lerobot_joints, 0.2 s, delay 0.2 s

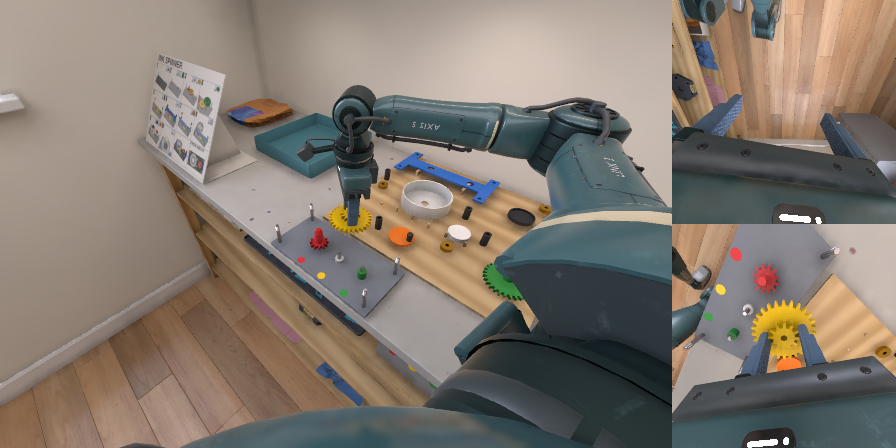R joints 86 67 -86 105 -91 91 -23, 441 -337 90, 1 0 -100, 87 -48 1, 39. L joints 110 77 -96 139 -77 95 -117, 289 269 150, 0 0 -100, 0 100 0, 110. Torso joints 343. Base. Head -36 42. Camera 97 -49 458, 60 -44 -67, -59 -81 0
{"right_j1.pos": 86.5, "right_j2.pos": 66.5, "right_j3.pos": -85.7, "right_j4.pos": 104.7, "right_j5.pos": -91.5, "right_j6.pos": 91.2, "right_j7.pos": -22.9, "right_grip.pos": 36, "left_j1.pos": 110.1, "left_j2.pos": 76.6, "left_j3.pos": -96.5, "left_j4.pos": 139.2, "left_j5.pos": -77.1, "left_j6.pos": 95.0, "left_j7.pos": -117.0, "left_grip.pos": 100, "t1.pos": 343.5, "forward.pos": 0.0, "left.pos": 0.0, "turn_left.pos": 0.0, "pan.pos": -36.0, "tilt.pos": 41.8}

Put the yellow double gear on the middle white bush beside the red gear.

{"right_j1.pos": 85.0, "right_j2.pos": 65.1, "right_j3.pos": -88.4, "right_j4.pos": 115.3, "right_j5.pos": -93.0, "right_j6.pos": 88.1, "right_j7.pos": -11.2, "right_grip.pos": 24, "left_j1.pos": 110.1, "left_j2.pos": 76.6, "left_j3.pos": -96.5, "left_j4.pos": 139.3, "left_j5.pos": -77.1, "left_j6.pos": 95.0, "left_j7.pos": -117.0, "left_grip.pos": 100, "t1.pos": 343.6, "forward.pos": 0.2, "left.pos": 0.2, "turn_left.pos": 0.0, "pan.pos": -36.0, "tilt.pos": 41.8}
